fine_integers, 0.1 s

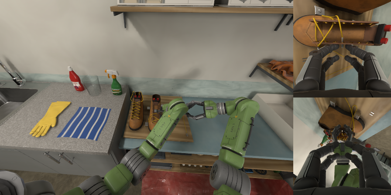R 556 -201 242, 30 81 -50, -83 -4 -56, 14, tips 18 -15 146, 18 15 146, -18 15 147, -18 -15 146. L 622 -76 131, 55 16 -82, 83 4 56, 14, tips 18 15 147, 18 -15 146, -18 -15 147, -18 15 147. Base. Camera 116 12 728, 74 4 -67, 6 -100 0
55561,-20114,24187,-17326,12060,3112,1354,1842,-1460,14643,1842,1493,14643,-1842,1504,14654,-1842,-1500,14636,62211,-7618,13140,18456,20211,7346,1417,1827,1492,14651,1842,-1524,14630,-1842,-1502,14681,-1842,1480,14682,0,0,0

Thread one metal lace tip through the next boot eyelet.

55551,-20123,24187,-17324,12060,3112,1394,1842,-1502,14640,1842,1552,14640,-1842,1447,14676,-1842,-1440,14633,62217,-7612,13142,18455,20210,7344,555,1827,974,14653,1842,-1126,14630,-1842,-985,14681,-1842,884,14682,13,-7,0
